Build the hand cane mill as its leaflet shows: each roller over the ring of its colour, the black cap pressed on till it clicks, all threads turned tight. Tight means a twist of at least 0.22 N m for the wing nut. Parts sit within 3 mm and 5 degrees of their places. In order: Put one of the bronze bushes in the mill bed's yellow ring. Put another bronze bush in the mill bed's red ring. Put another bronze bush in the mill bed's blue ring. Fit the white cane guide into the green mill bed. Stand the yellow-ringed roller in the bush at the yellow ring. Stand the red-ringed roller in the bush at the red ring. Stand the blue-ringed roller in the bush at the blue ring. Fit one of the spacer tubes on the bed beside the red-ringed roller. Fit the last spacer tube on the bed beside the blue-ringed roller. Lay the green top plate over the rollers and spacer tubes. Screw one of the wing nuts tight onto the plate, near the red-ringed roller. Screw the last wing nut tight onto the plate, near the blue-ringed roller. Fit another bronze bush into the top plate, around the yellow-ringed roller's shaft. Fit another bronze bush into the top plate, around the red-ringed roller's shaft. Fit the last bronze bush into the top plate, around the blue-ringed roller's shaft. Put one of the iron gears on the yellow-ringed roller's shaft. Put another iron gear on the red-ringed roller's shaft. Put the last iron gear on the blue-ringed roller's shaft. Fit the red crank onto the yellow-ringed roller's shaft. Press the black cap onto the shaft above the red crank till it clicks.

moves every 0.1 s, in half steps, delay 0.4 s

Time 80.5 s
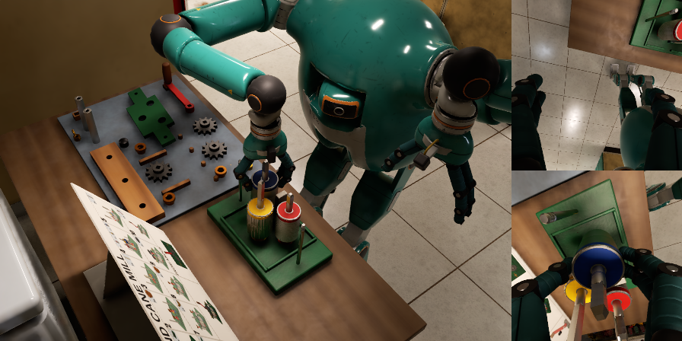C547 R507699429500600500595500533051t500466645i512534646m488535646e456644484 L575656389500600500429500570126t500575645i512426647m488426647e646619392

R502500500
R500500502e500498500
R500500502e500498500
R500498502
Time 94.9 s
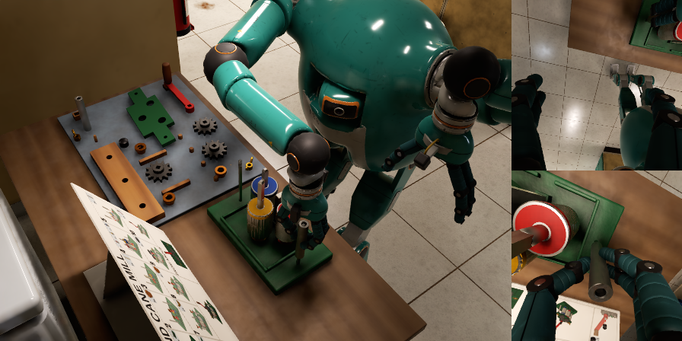C547 R526706396502600500588498453007t500486645i512511647m488511646e486647460 L575656389500600500429500570126t500575645i512426647m488426647e646620392

hold
R502502500
hold
R500502500
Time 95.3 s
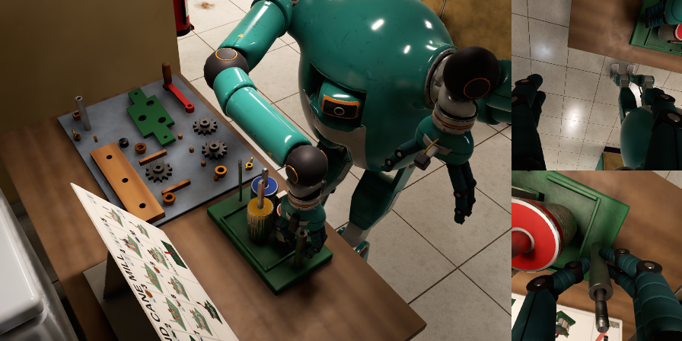C547 R526711396502600500588498453007t500486645i512511647m488511646e486649461 L575656389500600500429500570126t500575645i512426647m488426647e646620392

Rt500511495i500490496m500492497
Rt500504499i500497499m500497499
R500500500t500499500i500501500m500501500
Rt500498500i500502500m500502500
R500496500t500497500i500503500m500503500
R500476500t500496500i500504500m500504500
R500454500t500491500i500510500m500510500
R500426502t500494500m500508500
R498404502500502500500
R493386507500506500500e499434508
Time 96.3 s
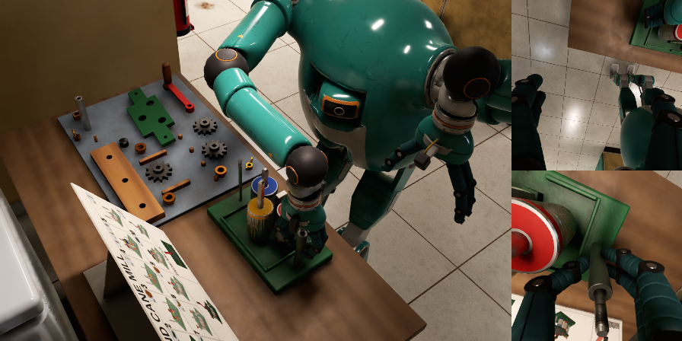C547 R526711396503600500588498453014t500483645i512513647m488514646e486648460 L575656389500600500429500570126t500575645i512426647m488426647e646620392

R482382518500510500500i500501500e488428517
R454404547500516500500
R425436572500522500500
R404466584502524502500
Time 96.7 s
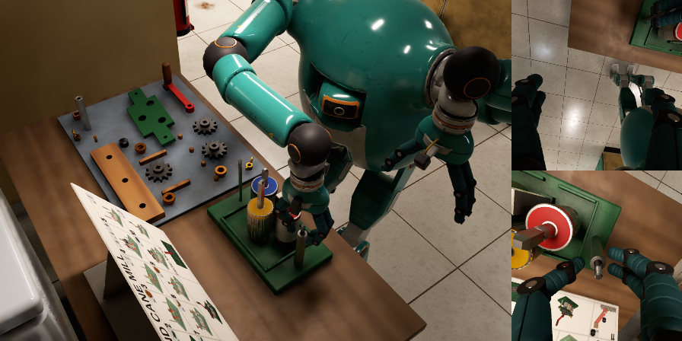C547 R526696396502600500588498452028t500476645i512522647m488522646e486641461 L575656389500600500429500570126t500575645i512426647m488426647e646620392

R398482586502526502500
R396496587502526500500e407500592
R394504587502524500500e415500599
R394510585502524500500
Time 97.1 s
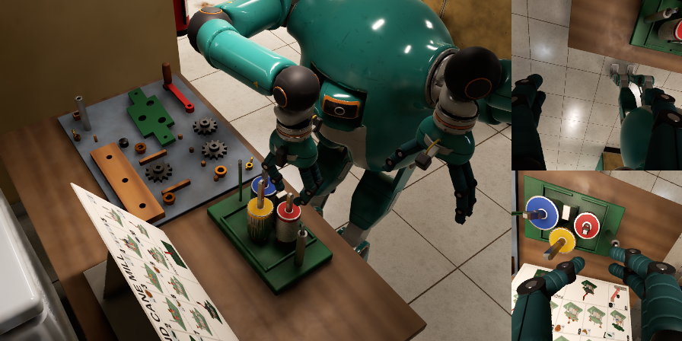C547 R514674408502600498580497440029t500476645i512523647m488522646e470629473 L575656389500600500429500570126t500575645i512426647m488426647e646620392

R394514583502526500500
R393518581502526502500
R395518579502524502500
R393520579502524500500e468508604
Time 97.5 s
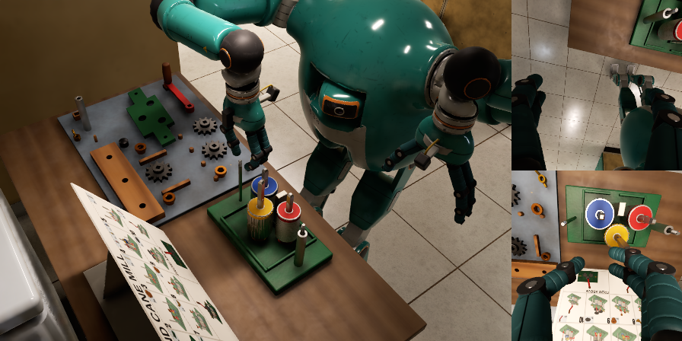C547 R491673427502600498567498426029t500476645i512523647m488522646e451630494 L575656389500600500429500570126t500575645i512426647m488426647e646620392

R393522579502524500500e476506605
R393524577500524502500e486506598
R393524577500524502500e493506591
R393524575502526500500
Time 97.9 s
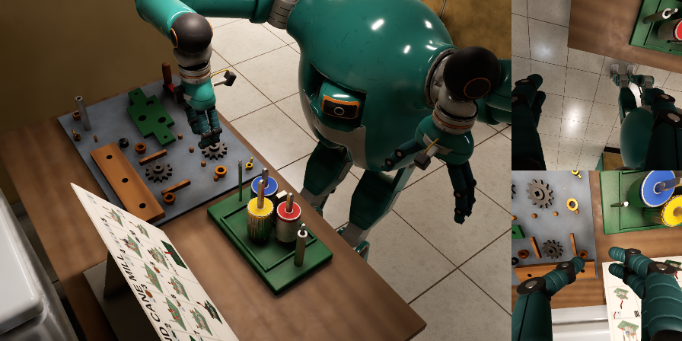C547 R468677445501600499552498415029t500476645i512523647m488522646e441633518 L575656389500600500429500570126t500575645i512426647m488426647e646620392

R393528575502526500500
R393528575500524502500
R393526575500524502500
R393526575500524500500
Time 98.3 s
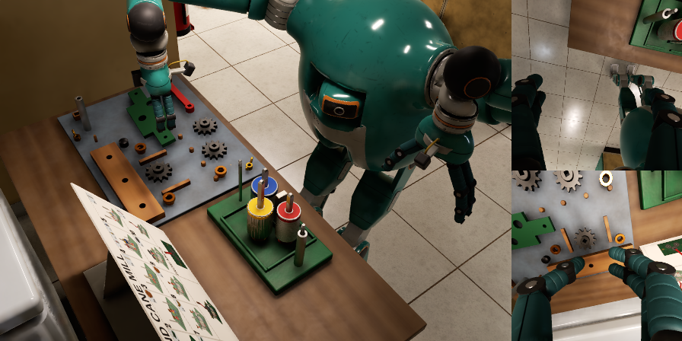C547 R444682462501600499535499406029t500476645i512523647m488522646e439635539 L575656389500600500429500570126t500575645i512426647m488426647e646619392

R393528575502524500500e508500535
R395528575502524502500
R399526574500524502500
R408526569500522502500
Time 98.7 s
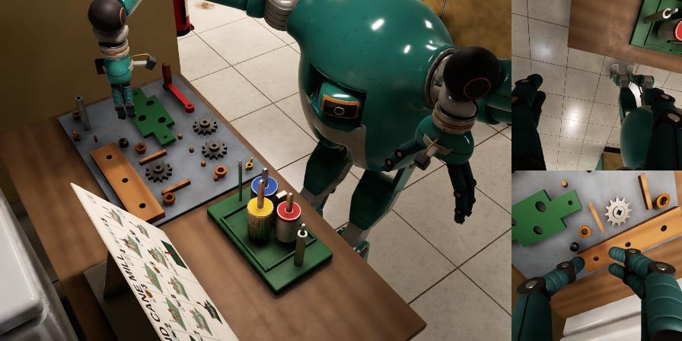C547 R420688479501600499517499401029t500476645i512523647m488522646e441637552 L575656389500600500429500570126t500575645i512426647m488426647e646620392

R423522558500518502500
R444518542500514502500
R463512528500510502500
R481506516
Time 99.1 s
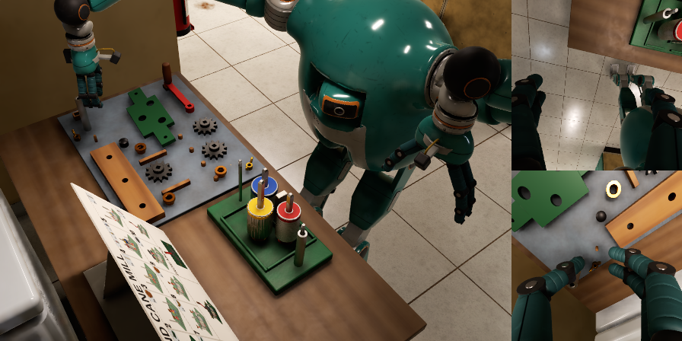C547 R398694496501600500498500400029t500476645i512523647m488522646e441638556 L575656389500600500429500570126t500575645i512426647m488426647e646620392

R494502505
hold
hold
hold
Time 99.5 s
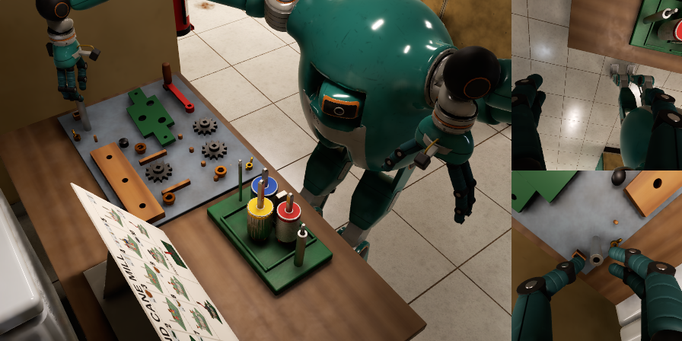C547 R387698504500600500489500401029t500476645i512523647m488522646e441640555 L575656389500600500429500570126t500575645i512426647m488426647e646620392

R500512498502500498500
R498528498
R498542498
R500548500
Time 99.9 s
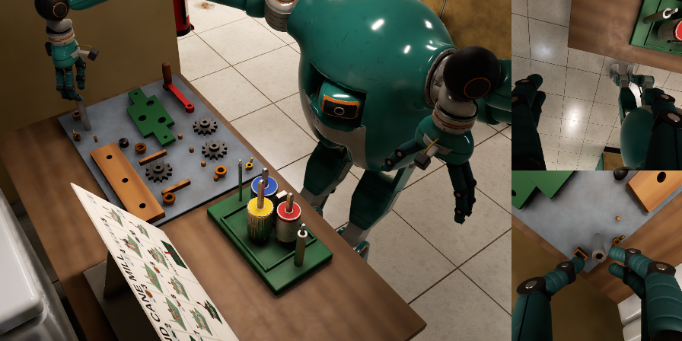C547 R386698504500600500489500401029t500476645i512523647m488522646e441640555 L575656389500600500429500570126t500575645i512426647m488426647e646620392

R502550500e498508498
R500546500e498508496
R500534500
R500526502
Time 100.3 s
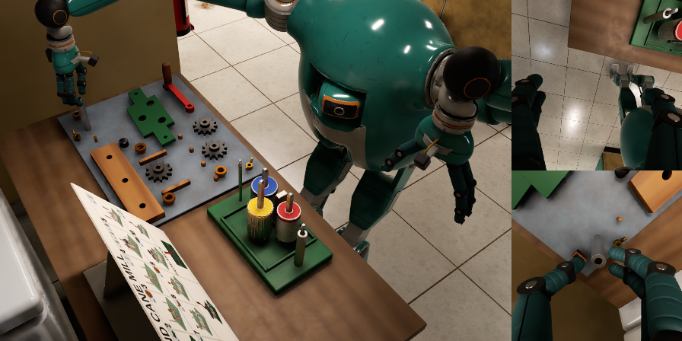C547 R386705504501600501489501401029t500476645i512523647m488522646e440643554 L575656389500600500429500570126t500575645i512426647m488426647e646620392

R500514500
hold
hold
hold
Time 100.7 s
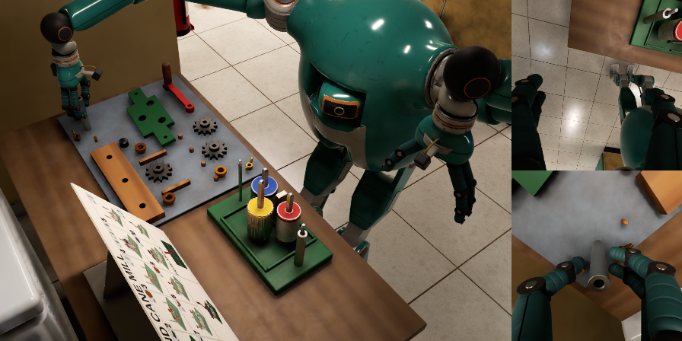C547 R386713504501600501489501401029t500476645i512523647m488522646e440645554 L575656389500600500429500570126t500575645i512426647m488426647e646619392

Rt500504500i500495500m500496500
hold
Ri500495500m500496500
Rt500504500i500495500m500496500
Rt500504500i500495500m500496500
Ri500495500m500496500
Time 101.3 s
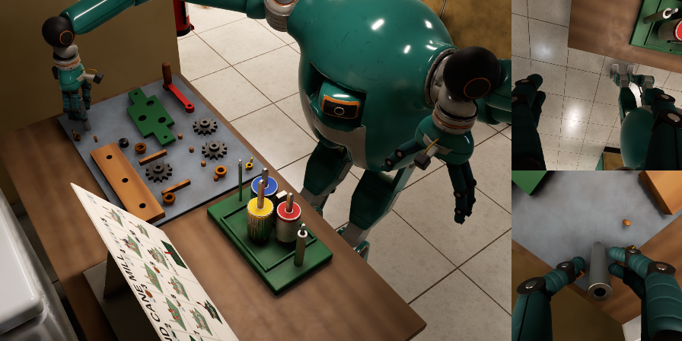C547 R386715504501600501489501401026t500478645i512521647m488521646e440645554 L575656389500600500429500570126t500575645i512426647m488426647e646619392

Rt500504500i500495500m500496500
Rt500504501i500495500m500496501
Rt500499500i500500499m500496500
Rt500505498i500495498m500496498
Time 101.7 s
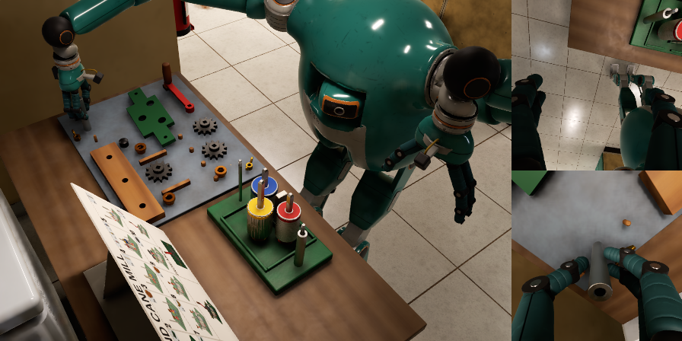C547 R386715504501600501489501401017t500482645i512516647m488517646e440645554 L575656389500600500429500570126t500575645i512426647m488426647e646619392

Rt500511495i500491496m500492496
Rt500515494i500489496m500491496
R500488500t500511496i500493498m500492497
R500466500t500511496i500493498m500491497
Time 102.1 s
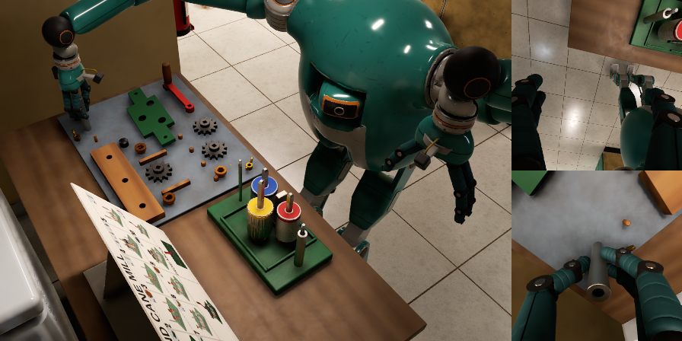C547 R386714504501600501489501401013t500483646i512513647m488514647e440645554 L575656389500600500429500570126t500575645i512426647m488426647e646619392

R506444497
R517426490
R540422476t500512495i500491497m500489496
R570430459t500513494i500490496m500488495
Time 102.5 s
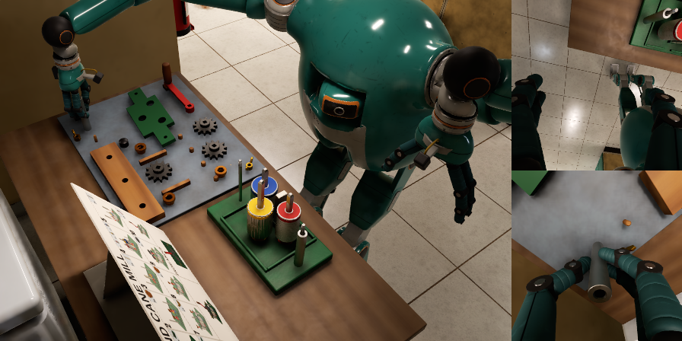C547 R386714504501600501489501401009t500486645i512510646m488513646e440645554 L575656389500600500429500570126t500575645i512426647m488426647e646620392

R591440449t500515493i500488495m500486494
R601452444i500489495
R605462439e499482494
R608472437e496484482
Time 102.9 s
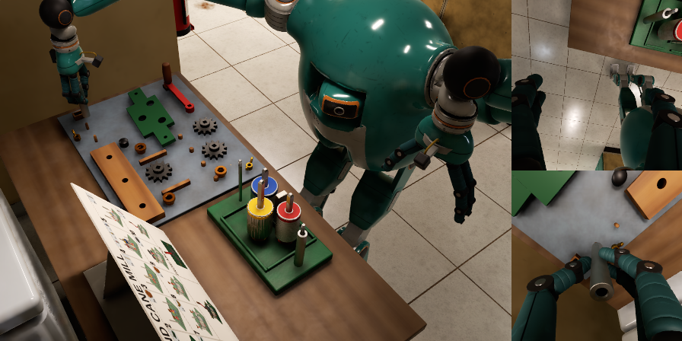C547 R392697500500600500489500401008t500486645i512510647m488514646e442638557 L575656389500600500429500570126t500575645i512426647m488426647e646619392

R610478437e493488473
R610482437500500500500
R608484435
R608484435
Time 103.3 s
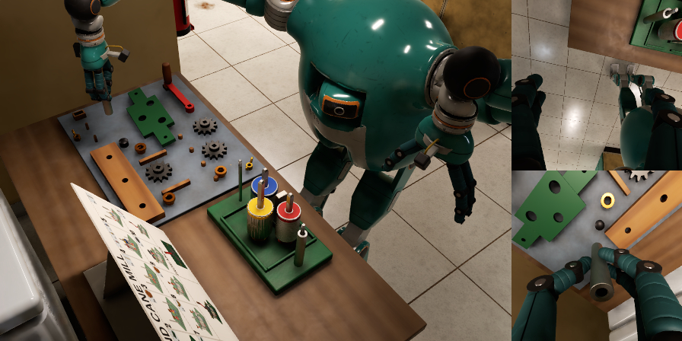C547 R415688488500600500489500401008t500486645i512510646m488513646e442634556 L575656389500600500429500570126t500575645i512426647m488426647e646619392

R608486435
R608484435
R608484435e501488411
R608484433
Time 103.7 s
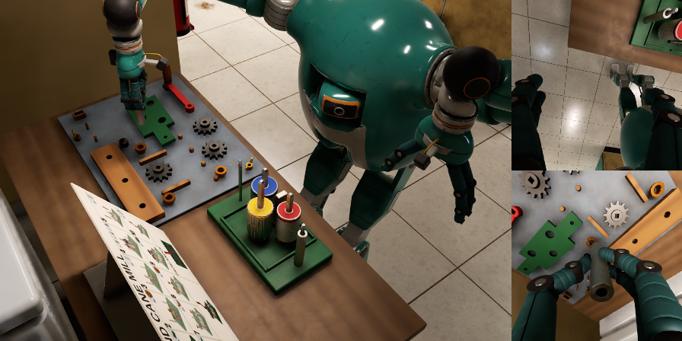C547 R439684473499600501489501401008t500486645i512510646m488513646e440634546 L575656389500600500429500570126t500575645i512426647m488426647e646620392

R606484433
R604484435
R597482442
R583484450
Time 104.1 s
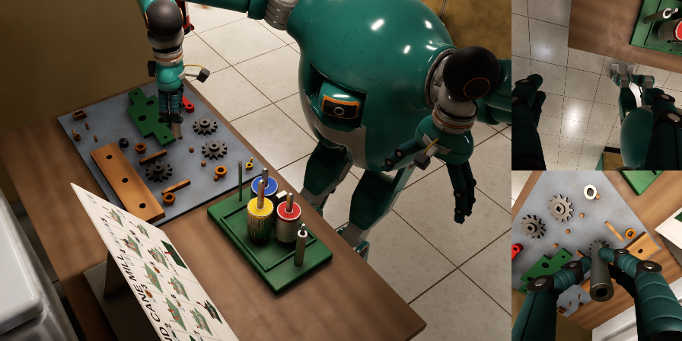C547 R463680459499600501489501401008t500486645i512510646m488513646e440632526 L575656389500600500429500570126t500575645i512426647m488426647e646620392

R566488459
R549490469e522488458
R530494481e514490477
Re505496491
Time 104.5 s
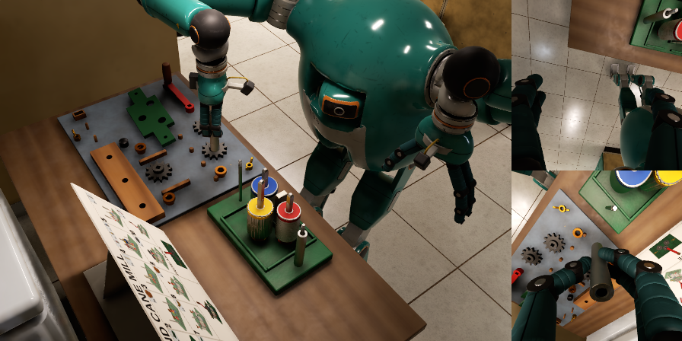C547 R483677447499600501489501401008t500486645i512510646m488513646e444630509 L575656389500600500429500570126t500575645i512426647m488426647e646620392

hold
R500498500498500498500
R500498500
hold
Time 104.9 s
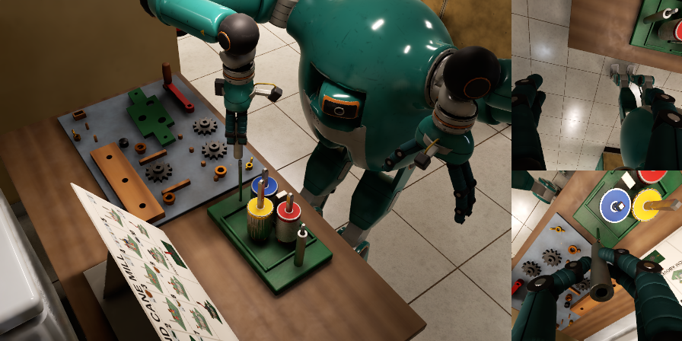C547 R494675440499600501489501401008t500486645i512510646m488513646e449628498 L575656389500600500429500570126t500575645i512426647m488426647e646619392

R500500500498500500500
R500502500496500496500
R500504500494500497500
R500508500
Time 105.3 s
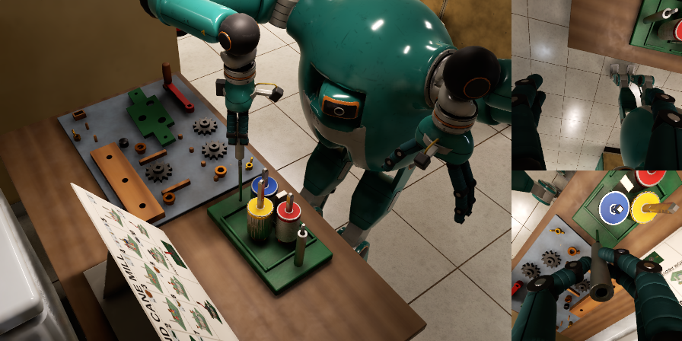C547 R494675440500600500489500401008t500486645i512510646m488513646e449628499 L575656389500600500429500570126t500575645i512426647m488426647e646620392

R500510500
R500510500
R500510500
R500510500
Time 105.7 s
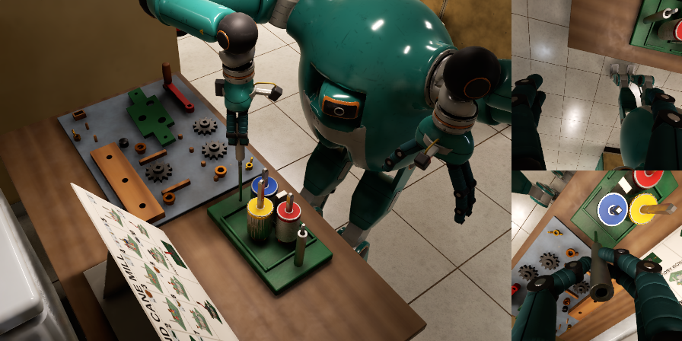C547 R494675440502600497489497401008t500486645i512510646m488513646e448629500 L575656389500600500429500570126t500575645i512426647m488426647e646620392

R500510500
R500510500
R500510500
R500508500
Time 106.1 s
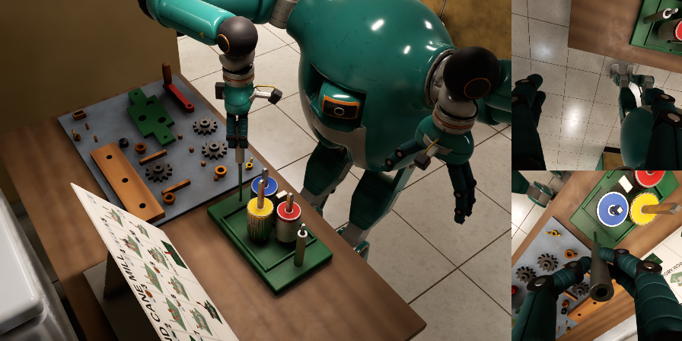C547 R494678440502600497489497401008t500486645i512510646m488513646e448630500 L575656389500600500429500570126t500575645i512426647m488426647e646620392

R500506500
hold
hold
hold
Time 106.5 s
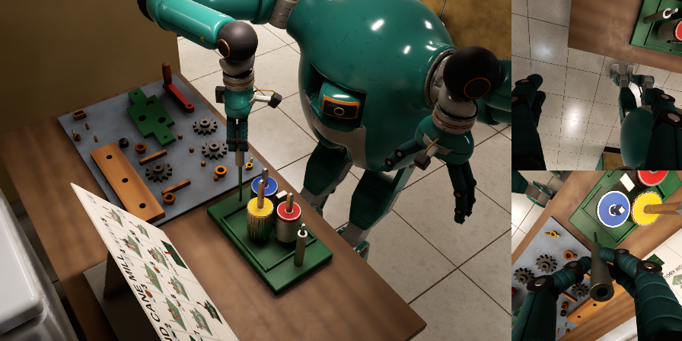C547 R494680440502600497489497401008t500486645i512510646m488513646e448632500 L575656389500600500429500570126t500575645i512426647m488426647e646620392

R500512500i500490496
R500524500
R500536500
R502542502
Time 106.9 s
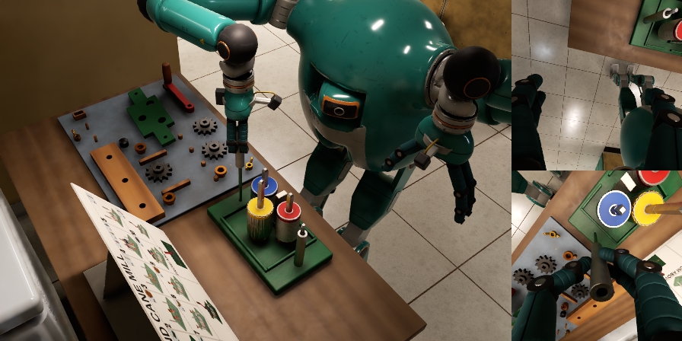C547 R494681440502600497489497401008t500486645i512510646m488513646e447632500 L575656389500600500429500570126t500575645i512426647m488426647e646620392

R500550502
R500554500
R500558500
R500558500e498522500
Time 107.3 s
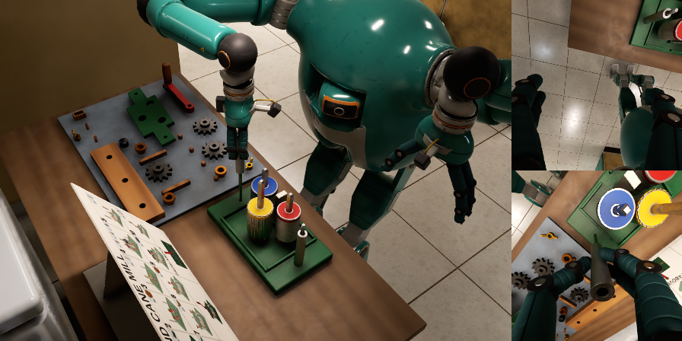C547 R494688440502600497489497401008t500486645i512510646m488513646e447636500 L575656389500600500429500570126t500575645i512426647m488426647e646620392

R502552500500502500500e500522498
R502546500e500526498
R500540500e500524498
R500532500e500516498
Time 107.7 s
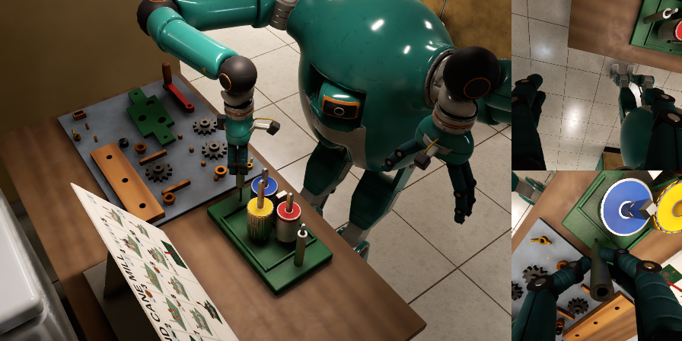C547 R494701440502600497489497401008t500486645i512510646m488513646e446642500 L575656389500600500429500570126t500575645i512426647m488426647e646620392

R500524500
R500516502
hold
R500502500
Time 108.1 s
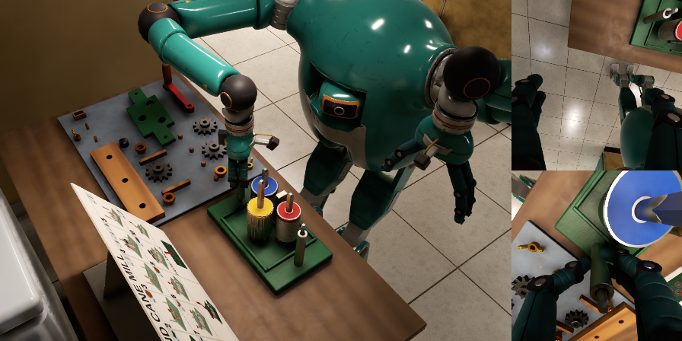C547 R495709440502600497488497401008t500486645i512510646m488513646e446646500 L575656389500600500429500570126t500575645i512426647m488426647e646619392

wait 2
Rt500507497i500495498m500493497
R500500500t500499500i500499500m500499500
R500498500t500499500i500502500m500501500
R500494500t500498500i500503500m500503500
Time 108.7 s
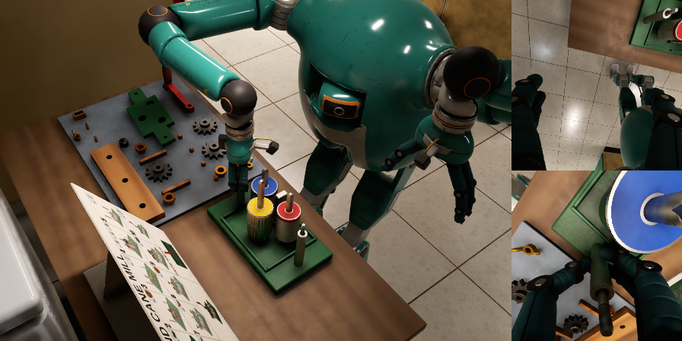C547 R495711440502600497488497401008t500486645i512510646m488513646e446648500 L575656389500600500429500570126t500575645i512426647m488426647e646620392

R500480500t500497500i500504500m500504500
R500458500t500492500i500511500m500508500
R500432502t500483500i500518500m500516500
R500414502t500477500i500524500m500522500
R498402502502502500500t500473500i500527500m500526500
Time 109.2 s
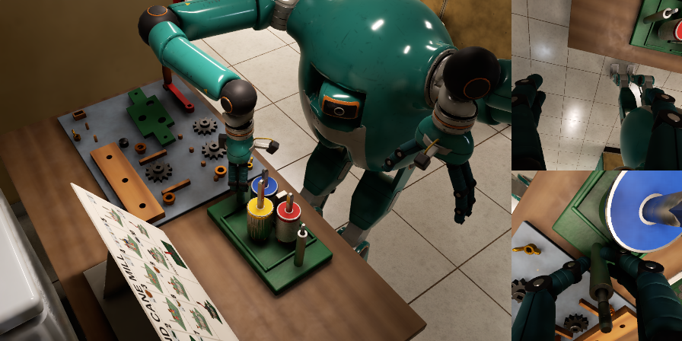C547 R495709440502600497488497401014t500483645i512513647m488516646e446647500 L575656389500600500429500570126t500575645i512426647m488426647e646620392

R495402509502506500500t500473500i500528500m500528500
R475422535502514500500t500479500i500523500m500522500e492450541
R452450563502522500500t500487500
R437482579500524500500
